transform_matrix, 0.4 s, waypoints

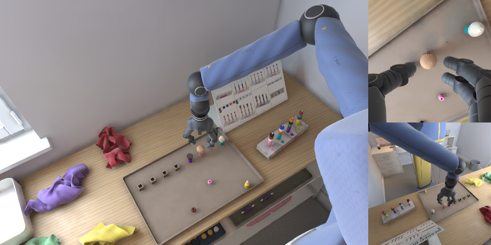R 727 -285 118, 0 0 -100, -72 -70 0, 44, tips 0 -34 177, 15 32 178, -15 33 178. Base. Camera 133 215 1258, 50 -35 -79, -64 -77 -6
matrix: 0.697 -0.717 -0.002 0.727 -0.717 -0.697 0.001 -0.285 -0.002 0.001 -1.000 0.118; gripper: 0.044; thumb: 0.000 -0.034 0.177; index: 0.015 0.032 0.178; middle: -0.015 0.033 0.178
base: 0.000 0.000 0.000

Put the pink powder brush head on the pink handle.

matrix: 0.697 -0.717 0.004 0.728 -0.717 -0.697 0.006 -0.281 -0.001 -0.007 -1.000 0.088; index: 0.015 0.033 0.178
base: 0.000 0.000 0.001
